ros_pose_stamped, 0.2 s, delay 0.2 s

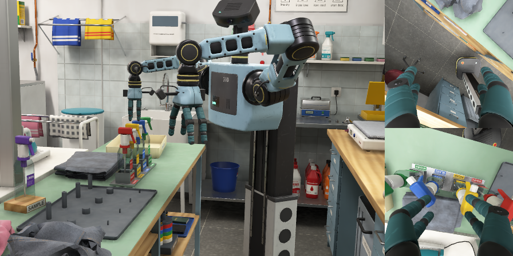R 255 -571 276, 0 0 -100, 36 93 0, 61, tips 18 -40 131, 19 38 131, -19 39 132, -19 -38 131. L 428 368 362, 0 0 -100, 0 -100 0, 112, tips 19 66 131, 19 -66 131, -19 -66 131, -19 66 131. Base. Camera 982 1557 599, -43 -89 -16, -90 43 2
right_pose: {position: {x: 0.2553, y: -0.5710, z: 0.2759}, orientation: {x: 0.185, y: 0.983, z: 0.001, w: 0.000}}
right_gripper: {position: 0.0612}
right_thumb: {thumb_x: 0.0181, thumb_y: -0.0395, thumb_z: 0.1311}
right_index: {index_x: 0.0186, index_y: 0.0379, index_z: 0.1311}
right_middle: {middle_x: -0.0186, middle_y: 0.0394, middle_z: 0.1315}
right_ring: {ring_x: -0.0186, ring_y: -0.0380, ring_z: 0.1311}
left_pose: {position: {x: 0.4280, y: 0.3681, z: 0.3623}, orientation: {x: 1.000, y: 0.000, z: -0.001, w: 0.001}}
left_gripper: {position: 0.1117}
left_thumb: {thumb_x: 0.0186, thumb_y: 0.0661, thumb_z: 0.1310}
left_index: {index_x: 0.0186, index_y: -0.0661, index_z: 0.1310}
left_middle: {middle_x: -0.0186, middle_y: -0.0661, middle_z: 0.1310}
left_ring: {ring_x: -0.0186, ring_y: 0.0661, ring_z: 0.1310}
base: {forward: 0.0000, left: 0.0000, turn_left: 0.000}

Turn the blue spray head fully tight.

right_pose: {position: {x: 0.2235, y: -0.6182, z: 0.2791}, orientation: {x: -0.035, y: 0.999, z: 0.000, w: 0.000}}
right_gripper: {position: 0.0649}
right_thumb: {thumb_x: 0.0182, thumb_y: -0.0410, thumb_z: 0.1310}
right_index: {index_x: 0.0186, index_y: 0.0406, index_z: 0.1309}
right_middle: {middle_x: -0.0186, middle_y: 0.0409, middle_z: 0.1314}
right_ring: {ring_x: -0.0186, ring_y: -0.0410, ring_z: 0.1309}
left_pose: {position: {x: 0.4286, y: 0.3674, z: 0.3622}, orientation: {x: 1.000, y: 0.000, z: -0.001, w: 0.001}}
base: {forward: 0.0001, left: 0.0001, turn_left: 0.000}
